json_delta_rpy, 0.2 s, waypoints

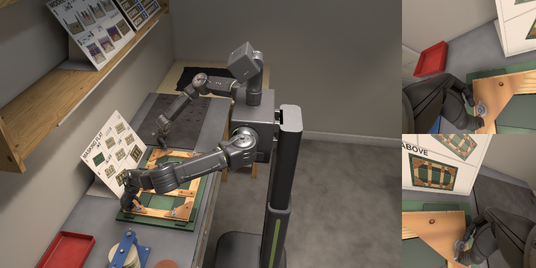R 558 -239 52, -24 25 -94, 67 -66 -34, 13, tips 9 5 104, 17 33 94, 4 29 64, -8 28 56, -16 29 50. L 566 224 72, -29 -19 -94, -79 -50 34, 13, tips 13 -5 104, 17 -32 94, 4 -29 64, -7 -28 57, -17 -29 51. Base. Camera 33 1146 1243, 17 -78 -60, -98 -18 -3

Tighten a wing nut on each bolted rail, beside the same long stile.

{"right": {"position": {"x": -4.6, "y": -3.2, "z": -0.7}, "rotation": {"roll": -0.4, "pitch": 0.5, "yaw": -16.0}, "grip": 0.00, "thumb": {"thumb_x": 12.9, "thumb_y": 6.6, "thumb_z": 1.1}, "index": {"index_x": 0.0, "index_y": -0.7, "index_z": 0.2}, "middle": {"middle_x": 0.0, "middle_y": 0.0, "middle_z": -0.1}, "ring": {"ring_x": -0.2, "ring_y": -0.3, "ring_z": -0.2}, "little": {"little_x": 0.6, "little_y": 0.1, "little_z": 0.1}}, "left": {"position": {"x": 0.4, "y": -0.1, "z": 0.0}, "grip": 0.17, "thumb": {"thumb_x": -0.1, "thumb_y": 0.0, "thumb_z": 0.0}, "index": {"index_x": 0.0, "index_y": 0.1, "index_z": -0.1}, "middle": {"middle_x": 0.0, "middle_y": 0.0, "middle_z": -0.1}, "ring": {"ring_x": -0.2, "ring_y": 0.6, "ring_z": 0.7}, "little": {"little_x": 0.4, "little_y": -0.1, "little_z": -0.1}}, "base": {"forward": 0.1, "left": 0.0, "turn_left": 0.0}}
